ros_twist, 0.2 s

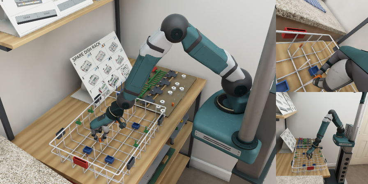R 488 353 95, 2 2 -100, 79 61 3, 2, tips 15 34 124, 16 57 126, 7 45 62. Base. Camera -190 963 998, 49 -65 -58, -79 -61 0

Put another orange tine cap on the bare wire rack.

twist: {linear: {x: 0.000, y: 0.000, z: 0.000}, angular: {x: -0.02, y: 0.04, z: 0.00}}
gripper: {position: 0.006}
thumb: {thumb_x: 0.000, thumb_y: -0.027, thumb_z: 0.001}
index: {index_x: -0.004, index_y: 0.028, index_z: 0.002}
middle: {middle_x: 0.000, middle_y: 0.000, middle_z: 0.000}
cmd_vel: {linear: {x: 0.000, y: 0.000}, angular: {z: 0.00}}
